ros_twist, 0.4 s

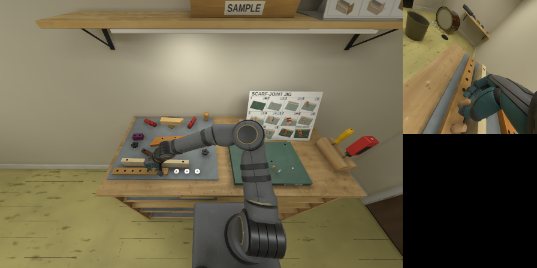R 339 400 911, 0 0 -100, 26 97 0, 18, tips 13 24 104, 20 54 105, 5 55 105. Base. Head 0 49. Camera 18 160 1543, 66 0 -75, 0 -100 0

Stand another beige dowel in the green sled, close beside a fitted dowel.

twist: {linear: {x: -0.002, y: -0.003, z: -0.002}, angular: {x: 0.00, y: 0.00, z: 0.00}}
gripper: {position: 0.019}
thumb: {thumb_x: 0.000, thumb_y: 0.000, thumb_z: 0.000}
index: {index_x: 0.000, index_y: 0.000, index_z: 0.000}
middle: {middle_x: 0.000, middle_y: 0.000, middle_z: 0.000}
cmd_vel: {linear: {x: 0.000, y: 0.000}, angular: {z: 0.000}}
head: {pan: 0.00, tilt: 0.00}
